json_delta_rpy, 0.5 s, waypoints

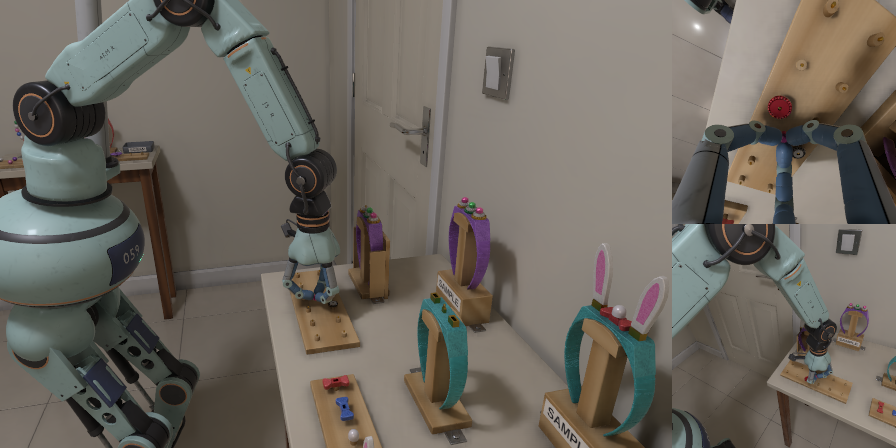R 481 -103 28, 1 0 -100, 97 24 1, 7, tips 0 -11 132, 10 6 132, -9 6 133. Base. Camera 596 -917 526, -8 92 -39, 100 9 -1

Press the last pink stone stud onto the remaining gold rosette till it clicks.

{"arm": {"position": {"x": 24.5, "y": 37.2, "z": 95.0}, "rotation": {"roll": -0.1, "pitch": -0.3, "yaw": 12.9}, "grip": 0.00, "thumb": {"thumb_x": 0.0, "thumb_y": 6.5, "thumb_z": -4.0}, "index": {"index_x": -7.5, "index_y": -4.5, "index_z": -5.5}, "middle": {"middle_x": 8.5, "middle_y": -5.5, "middle_z": -6.5}}}
